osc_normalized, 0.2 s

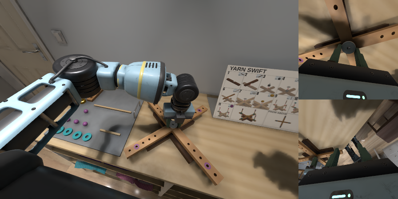R 389 -393 228, -23 24 -94, -72 -70 0, 56. L 475 -27 94, 1 1 -100, 24 -97 0, 41. Base. Head 14 43. Camera 197 20 490, 71 17 -68, 24 -97 0

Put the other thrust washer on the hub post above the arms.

[0.000, 0.000, 0.000, 0.000, 0.000, 0.000, -0.02, 0.001, 0.000, -0.033, -0.002, 0.006, 0.000, 0.44, 0.000, 0.000, 0.000, 0.000, 0.000]
